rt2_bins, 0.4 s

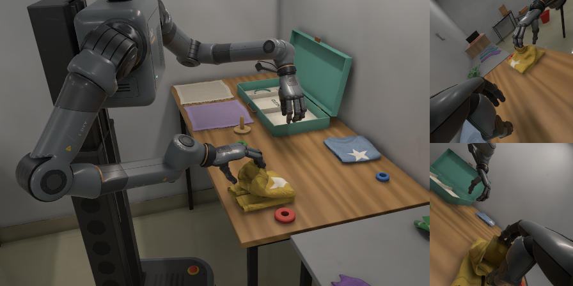R 355 -97 89, 45 15 -88, 83 29 48, 69, tips 17 4 124, 27 89 125, 6 90 125, -16 89 121. L 521 184 127, 0 -1 -100, -23 97 -1, 44, tips 17 -17 123, 26 -77 125, 6 -77 125, -15 -77 121. Base. Camera 298 -1072 725, -2 88 -48, 100 0 -5

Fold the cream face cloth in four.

0 134 131 131 113 168 127 71 128 128 128 128 128 128 128 128 128 128 128 128 128 128 128 128 128 128 138 128 128 128 128 128 128 128 128 128 128 128 128 128 128 128
